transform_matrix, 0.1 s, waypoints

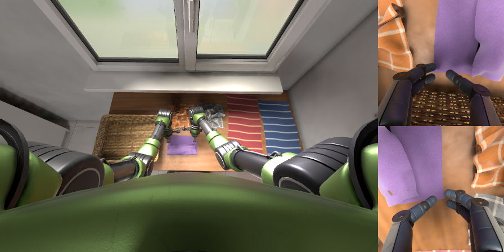R 395 -39 46, 0 0 -100, 100 -4 0, 16, tips 0 -16 144, 12 16 146, -12 17 145. L 393 141 41, 6 0 -100, -100 4 -6, 18, tips 0 18 145, 12 -17 146, -12 -18 146. Base. Head 0 69. Camera 89 0 1027, 36 0 -93, 0 -100 0
right matrix: 0.040 0.999 0.002 0.395 0.999 -0.040 0.001 -0.039 0.001 0.002 -1.000 0.046; gripper: 0.016; thumb: 0.000 -0.016 0.144; index: 0.012 0.016 0.146; middle: -0.012 0.017 0.145
left matrix: -0.042 -0.997 0.063 0.393 -0.999 0.042 -0.002 0.141 -0.001 -0.063 -0.998 0.041; gripper: 0.018; thumb: 0.000 0.018 0.145; index: 0.012 -0.017 0.146; middle: -0.012 -0.018 0.146
base: 0.000 0.000 0.000
head: -0.001 1.200

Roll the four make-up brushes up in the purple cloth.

right matrix: 0.058 0.998 0.007 0.390 0.998 -0.058 0.001 -0.039 0.002 0.007 -1.000 0.034; gripper: 0.020; thumb: 0.000 -0.020 0.146; index: 0.012 0.018 0.146; middle: -0.012 0.019 0.147
left matrix: -0.058 -0.998 0.004 0.402 -0.998 0.058 -0.001 0.143 0.001 -0.004 -1.000 0.034; gripper: 0.020; thumb: 0.000 0.020 0.145; index: 0.012 -0.018 0.147; middle: -0.012 -0.018 0.147
head: -0.010 1.196
